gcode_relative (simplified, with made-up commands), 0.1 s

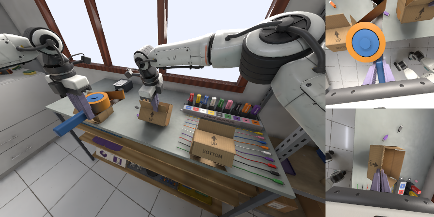R 592 -30 142, 21 -11 -97, 86 -46 23, 2. L 525 256 185, 1 0 -100, -45 -89 0, 22. Base. Head -7 38. Camera 156 -10 479, 78 -9 -61, -12 -99 0

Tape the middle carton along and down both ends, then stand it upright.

T1 G91 G1 X1.4 Y-3.0 Z-4.5 A-2.1 B-3.7 C0.1 S0.0
T2 G91 G1 X0.0 Y0.0 Z0.0 A0.0 B0.0 C0.0 S0.0
